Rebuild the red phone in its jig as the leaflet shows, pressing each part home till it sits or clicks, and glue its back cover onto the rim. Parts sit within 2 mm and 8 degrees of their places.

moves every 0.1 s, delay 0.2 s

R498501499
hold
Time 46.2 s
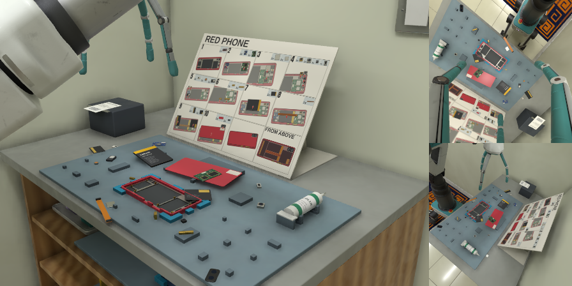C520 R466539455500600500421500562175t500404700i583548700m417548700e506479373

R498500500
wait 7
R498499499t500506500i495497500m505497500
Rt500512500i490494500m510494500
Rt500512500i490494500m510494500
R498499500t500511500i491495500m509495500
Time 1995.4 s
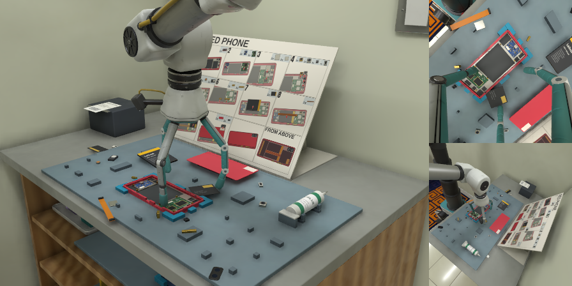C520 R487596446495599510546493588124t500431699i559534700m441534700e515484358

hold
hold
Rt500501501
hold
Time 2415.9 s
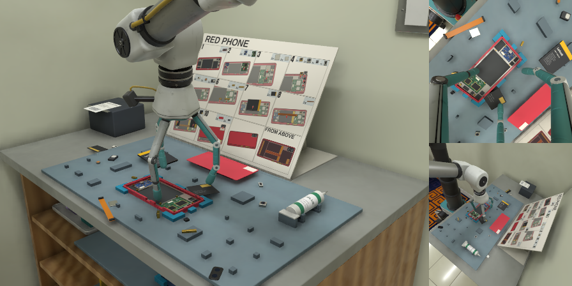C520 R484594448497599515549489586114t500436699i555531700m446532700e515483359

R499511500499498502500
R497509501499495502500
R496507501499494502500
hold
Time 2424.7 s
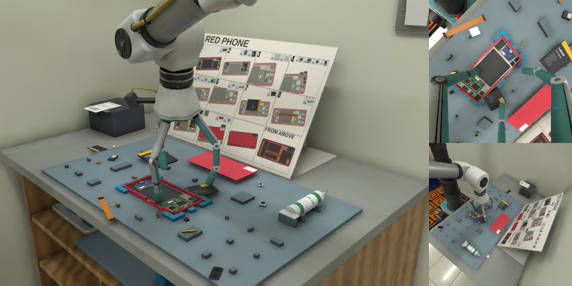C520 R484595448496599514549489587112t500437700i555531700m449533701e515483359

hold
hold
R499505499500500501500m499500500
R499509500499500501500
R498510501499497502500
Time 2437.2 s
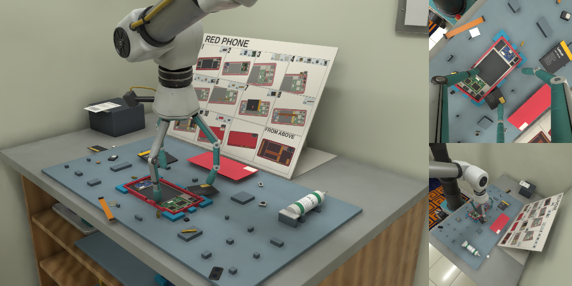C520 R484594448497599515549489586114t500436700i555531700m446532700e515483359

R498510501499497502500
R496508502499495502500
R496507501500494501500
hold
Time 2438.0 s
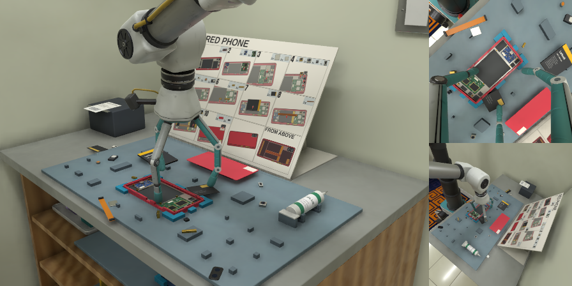C520 R484596449495599513545490589116t500435699i555531700m442530699e515483361

Rm505503502
Rm505504502
Rt500501501m506504502
hold
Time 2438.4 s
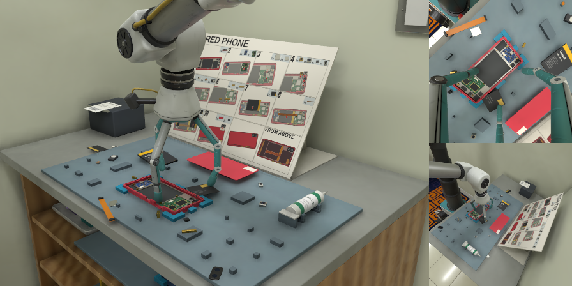C520 R484595448495599513545491589116t500435699i555531700m442531699e515483362

R498508499t500501501m506504502
Rm507504502
hold
Rm507504501
Rt500502500
hold
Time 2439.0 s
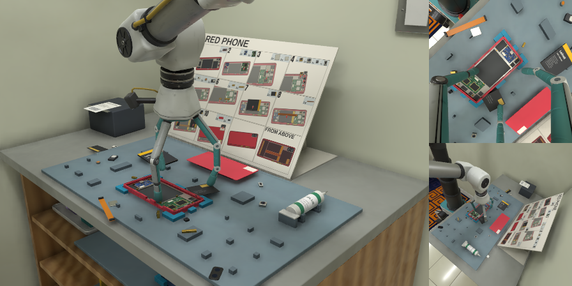C520 R484595448495599513546491589116t500435700i555531700m444533700e515482362

hold
R498507498m505501501
R498502497502502500500
R499497496502505499500m504499501
R499496496502505499500m502498500
hold
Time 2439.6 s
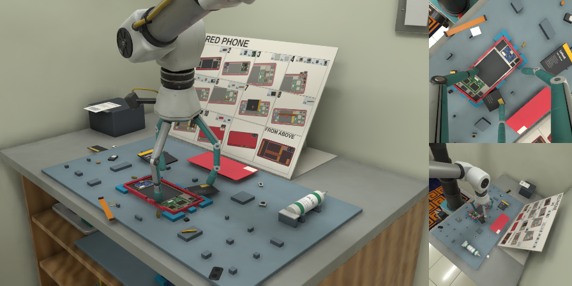C520 R484595448495599513546490588114t500436699i555531700m448536700e515482361

R498498499t500499500m497498499
R498499500m496499500
Rm496499500
hold
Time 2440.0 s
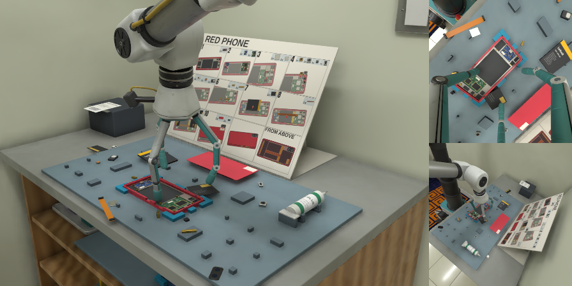C520 R484594448496599515550489586113t500437700i555531700m448532700e515483359

R498503500
R499508500500500501500
R498511500499498502500
R497509501499495502500
R496508501499494501500m500501500
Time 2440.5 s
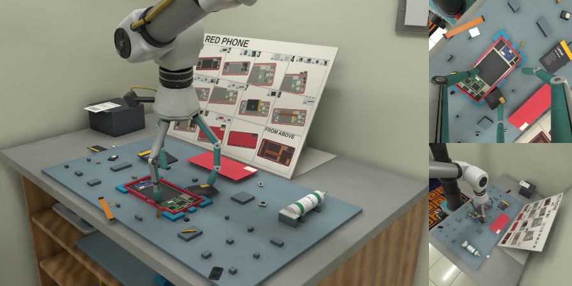C520 R484595448496599515549489586114t500436700i555531700m445532700e515483359

hold
hold
Rm504502501
Rm505503501
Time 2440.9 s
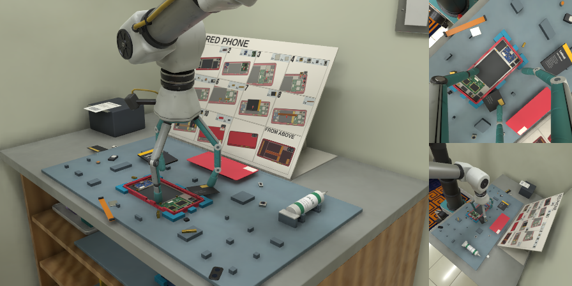C520 R484596448495599513545490589116t500436699i555531700m442530699e515483361

Rt500499500
R498507499m506503501
hold
Rm506504502
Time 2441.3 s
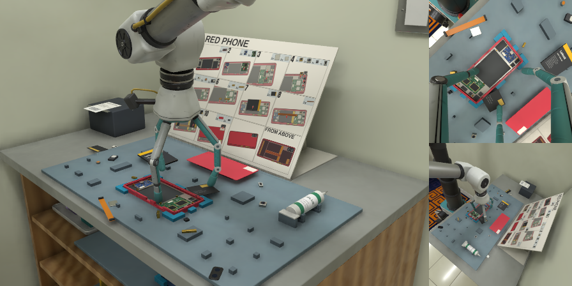C520 R484596448495599513545491589116t500436699i555531700m442531699e515483361

Rm506504502
hold
Rt500500501m506503502
hold
hold
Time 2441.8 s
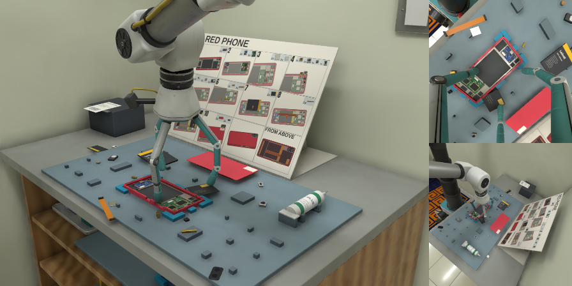C520 R484595449496599513545490589116t500435699i555531700m444533699e515483361

Rt500501500m505501501
Rm504500501
hold
Rm503499501
R498504497501501501500m503498501
R499499496502504500500
R499496496502505500500t500502501
Rm501496500
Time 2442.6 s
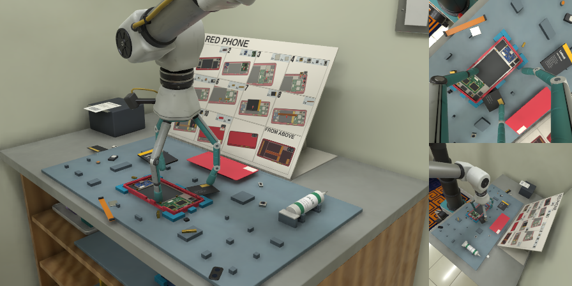C520 R484595449496599513546490588115t500435699i555531700m446535700e515483361

R498497498t500500499m499497500
Rt500499499m497499499
hold
Rm497501499
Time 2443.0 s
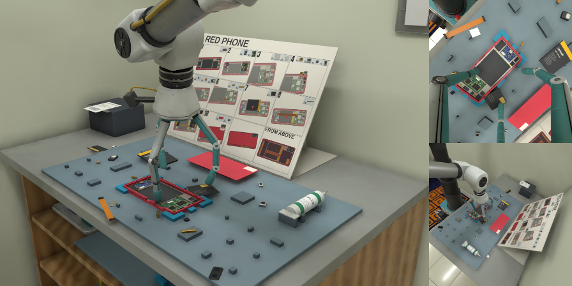C520 R484594448496599515549489586112t500437699i555531700m448531700e515483359

hold
R499505500
R499509501499500501500
R498510501499497501500
R496508502499494501500e500498511
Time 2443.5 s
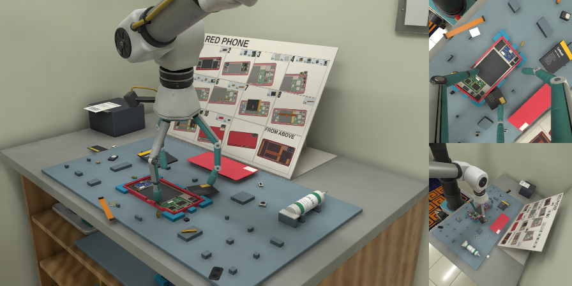C520 R484595448496599515549489586115t500436699i555531700m444532699e515483358

hold
Rt500500501m502502501
Rm504502501
R498506499500499501500t500501501
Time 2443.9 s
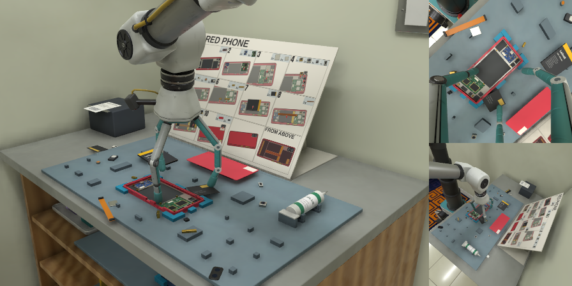C520 R484596448495599513545490589117t500435699i555531700m442531699e515483361

Rm505502502
hold
Rt500502500m505502502
Rm506502501
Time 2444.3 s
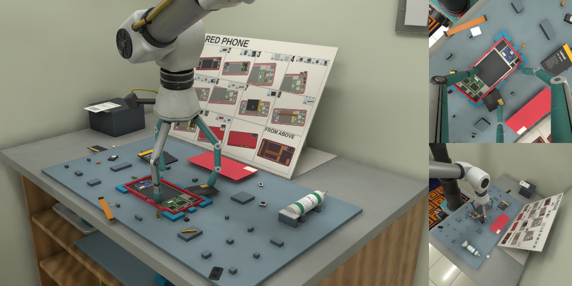C520 R484595449495599513545491589117t500435700i555531700m442532699e515482362

hold
R498508499501499502500
Rm506502502
Rm507502502
hold
R497508499m507502501
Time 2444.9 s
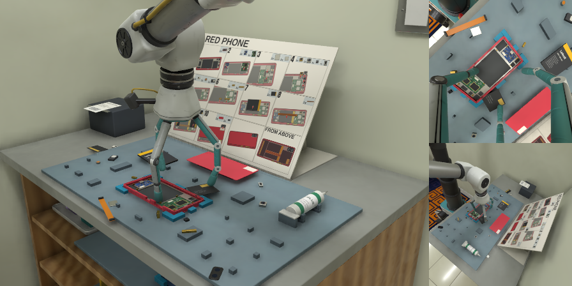C520 R484595448495599513545491589116t500436699i555531700m443532699e515482362

hold
Rt500502501m508502501
hold
R497507499
R498502498502502501500
R499497497502504500500m507500501
R499496497502504499500
R498496498502503499500m503498500
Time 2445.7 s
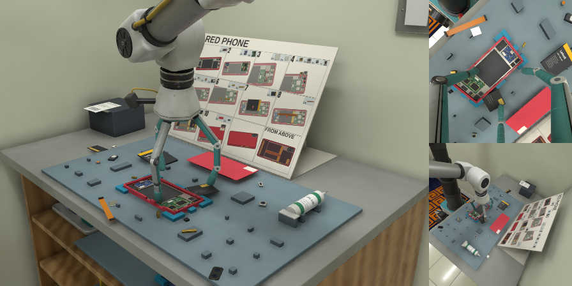C520 R484595448495599513546491588115t500436700i555531700m445534700e515482361

Rt500499500m497498500
Rt500498499m494499499
hold
hold
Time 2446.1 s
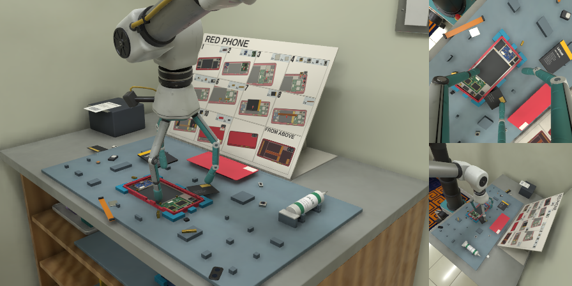C520 R484594448497599515550488586111t500437700i555531700m450533700e515482359

R499505499499500501500
R499510500499499502500
R498511501499496502500
R497508502499494502500
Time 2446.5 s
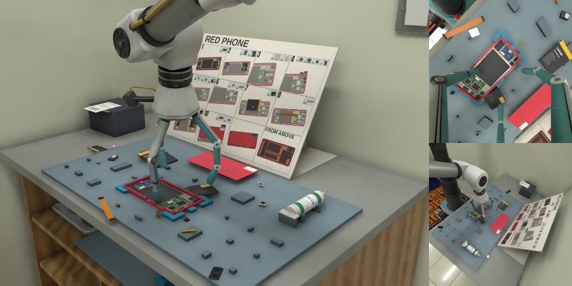C520 R484594448497599515550489586115t500436699i555531700m445532699e515482359

R496507501499494501500
Rt500501501
hold
Rm504502502
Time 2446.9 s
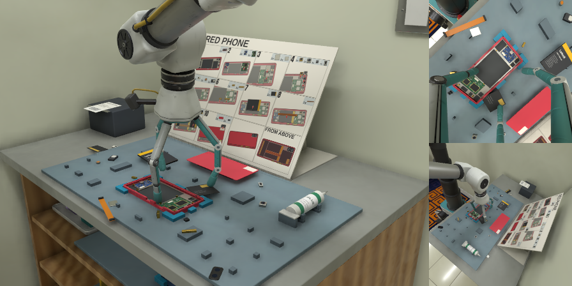C520 R484596448494599513546491588116t500435699i555531700m443531698e515483361

hold
Rm505502502
Rt500502500
Rm506502502
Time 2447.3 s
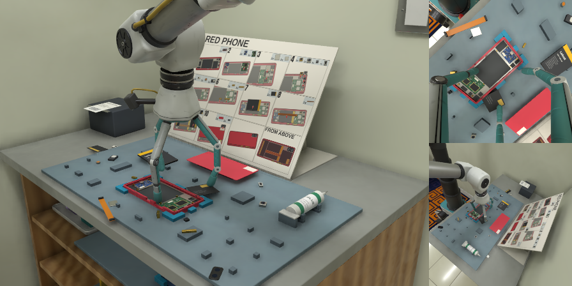C520 R484595448495599513545491589117t500435700i555531700m442531699e515483362

Rm506503502
Rm506503502
Rm507503501
R498508499
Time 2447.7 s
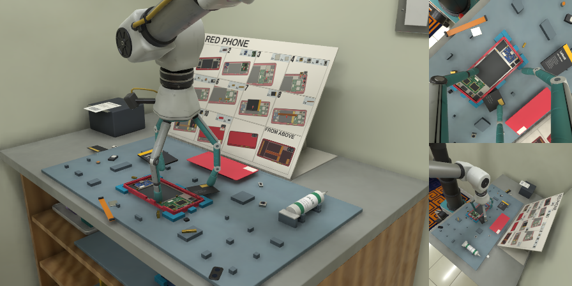C520 R484595448495599512545491589116t500436699i555531700m443531700e515482362

Rt500501501
Rm507503501
Rm506502501
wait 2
R498507498501500502500m505500501
R499502497502502501500m504500501
R499497497502505500500t500502500m504499501
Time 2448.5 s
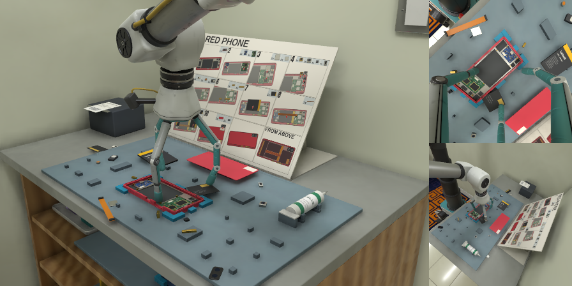C520 R484595448495599513545491589115t500436700i555531700m446534699e515482362

R499496497502505499500m503498501
Rm500497501
Rt500499500m497498500
Rm496499499
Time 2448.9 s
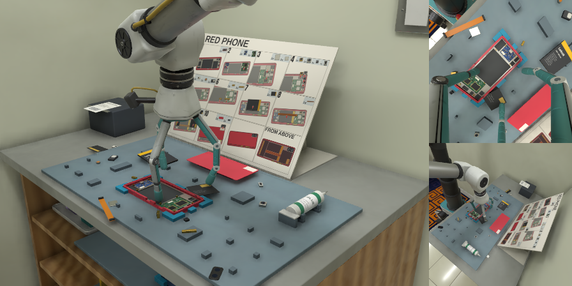C520 R484595448496599514549489587112t500437700i555531700m449533700e515483360

hold
Rt500499500m498500499
R499502499
R499507500500500501500
R498510500499498502500
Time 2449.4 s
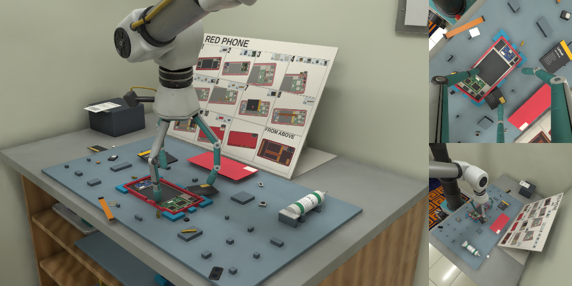C520 R484594448496599515549489586114t500436700i555531700m445532699e515483359

R497509501499495502500
R496507501499494502500
Rm501501501
Rm502501501
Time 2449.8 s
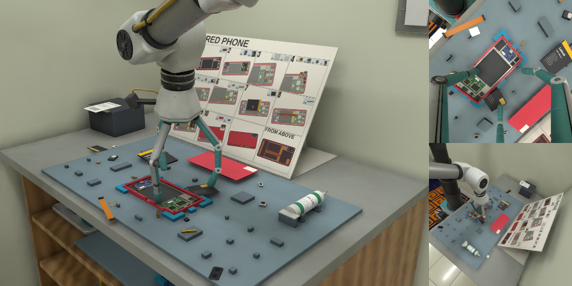C520 R484596448495599514548490587115t500436700i555531700m443531699e515483360

hold
Rm504502502
Rt500501500
Rm505503502
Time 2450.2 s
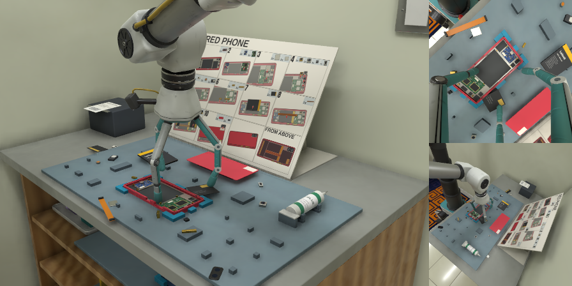C520 R484596448494599513545491589116t500435700i555531700m442531698e515483361

hold
hold
Rm506503501
hold
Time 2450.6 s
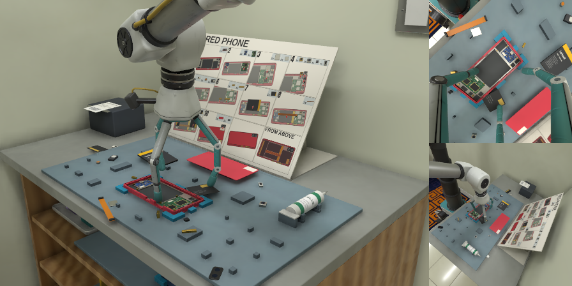C520 R484595448495599513545491589116t500436699i555531700m442531699e515483361

Rm507503501
hold
Rm507504502
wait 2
Rt500501501m505501501
hold
R498505498501500501500
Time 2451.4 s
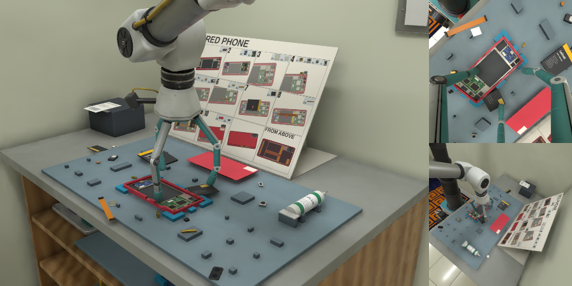C520 R484595448495599513546491589115t500436699i555531700m445534700e515483361

R499499497502503499500m503499501
R499496497502505499500t500502500
Rm501497500
Rt500500499
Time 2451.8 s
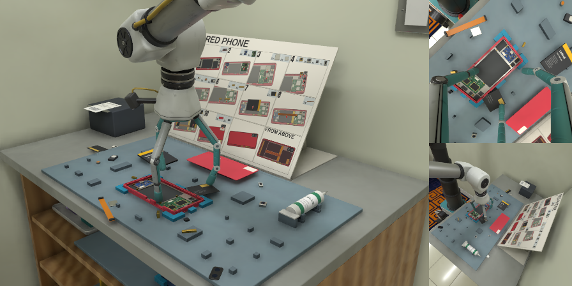C520 R484595448495599513546490588115t500436700i555531700m447535700e515483361

Rt500499500m497499499
Rm496500499
hold
hold
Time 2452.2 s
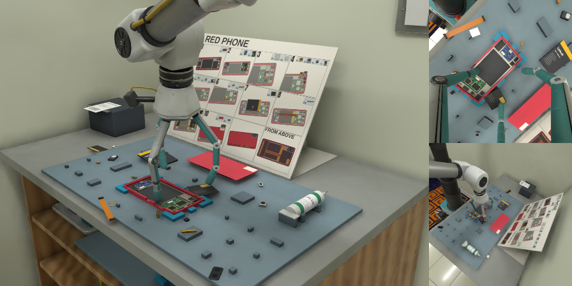C520 R484594448496599515549489586113t500437699i555531700m448532700e515483359

R499505499
R499509500499499501500
R498510500499497502500e500499509
R496508502499494502500
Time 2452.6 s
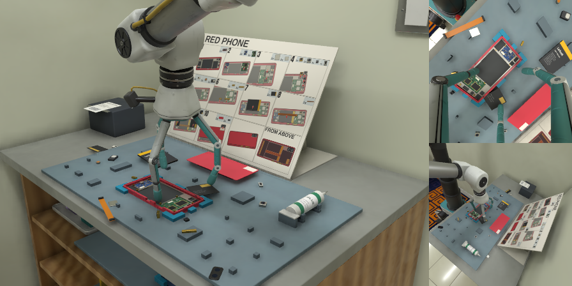C520 R484595448496599515549489586115t500436700i555531700m445532699e515483359

hold
Rm502501501
hold
hold
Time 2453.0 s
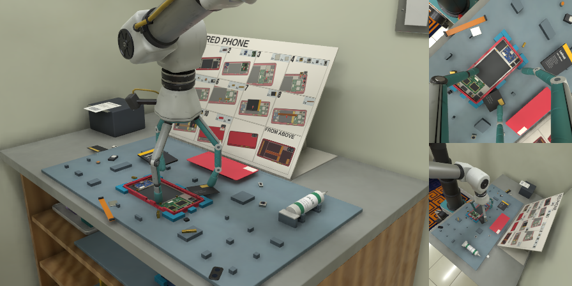C520 R484596448494599513545491589116t500436700i555531700m442531699e515482361

Rm504501502
Rm505501502
hold
Rm506502501
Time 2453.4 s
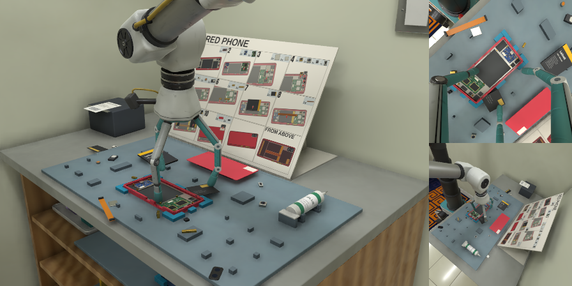C520 R484595448495599513545491589117t500436700i555531700m442531699e515482362

Rt500501500
Rm507502501
hold
Rm507502502
Rm508502502
hold
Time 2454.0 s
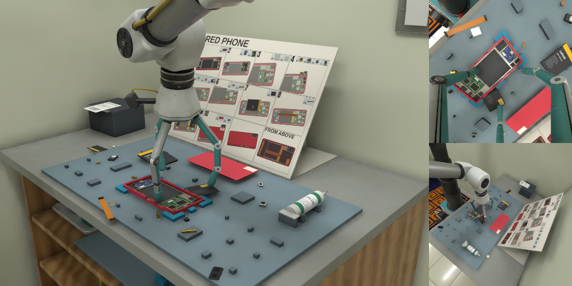C520 R484595448495599513546491589116t500436699i555531700m442532699e515482362

Rm509502501
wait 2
R497507499m508501501
R498501498502501500500
R499496497502504499500m507499501
R499495497502504499500m505498501
hold
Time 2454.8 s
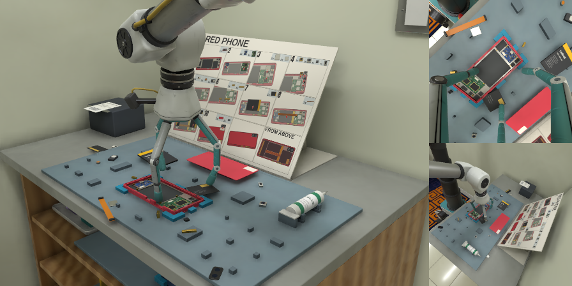C520 R484595448495599513546490588114t500436699i555531700m448535700e515482361

R498498498501501500500m495499500
R498500499m494499499
Rm495500499
Rt500499500m497500499
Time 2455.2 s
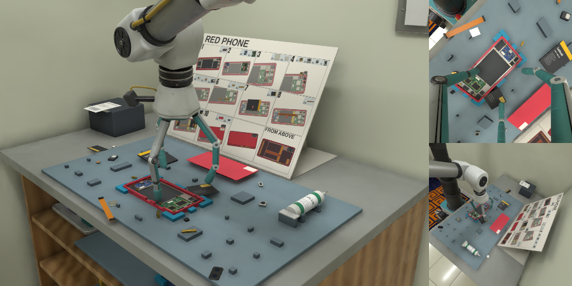C520 R484594448496599515549489586112t500436699i555531700m449532700e516482359

R498503500
R499508500499500501500
R498511500499498502500
R497510501499496502500
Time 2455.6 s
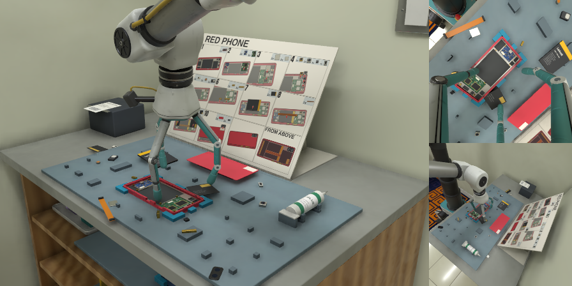C520 R484594448496599515549489586115t500436699i555531700m444532699e516482359

R496507501499494502500
Rt500501500
Rm503502501
hold
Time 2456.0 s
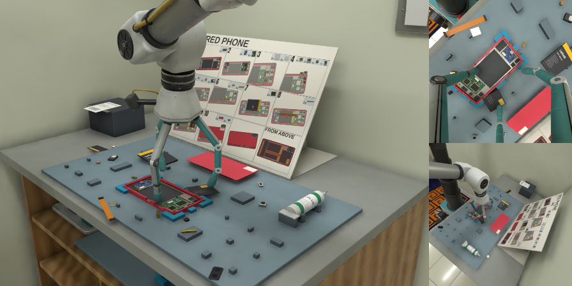C520 R484596448494599513546491588116t500435699i555531700m441530698e515483361

Rm505503502
Rt500501501m505502502
Rm506502502
R498507499
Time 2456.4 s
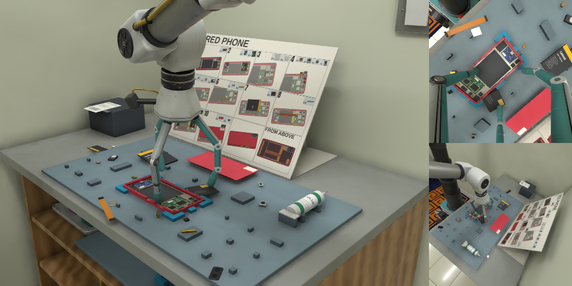C520 R484596448494599513545491589117t500435699i555531700m442532699e515482361

Rm506501502
hold
hold
Rt500502500
Rm505499501
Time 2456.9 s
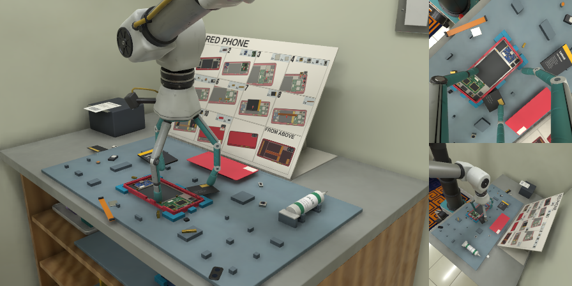C520 R484595448495599513545491589116t500435700i555531700m444534700e515482362

Rt500503501
hold
Rm505498501
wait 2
R498505498501501501500m505497501
R499499497502504499500
R499496496502505499500t500504500
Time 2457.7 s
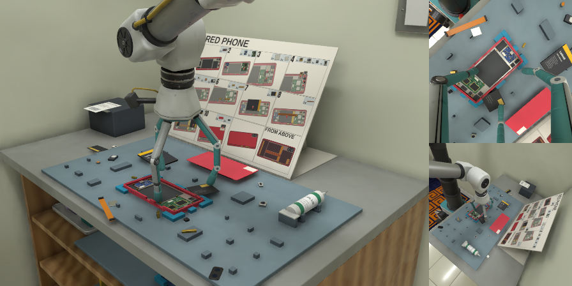C520 R484595448495599513545491589116t500435700i555531700m444533699e515482362

R499496497502504499500m504496501
R498497498t500499499m501498500
Rm497500499
Rt500497500m496502499
